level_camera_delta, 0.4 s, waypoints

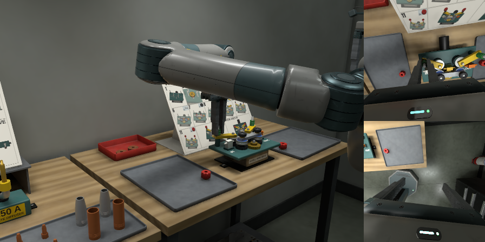R 698 178 1333, 0 100 0, 89 0 46, 128. L 129 382 1165, 0 100 -1, 77 0 64, 17. Base. Camera 499, 0 29 96, 100 -1 0

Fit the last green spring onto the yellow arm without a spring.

R500500500500500500500 L500502500500500500483 B500500500
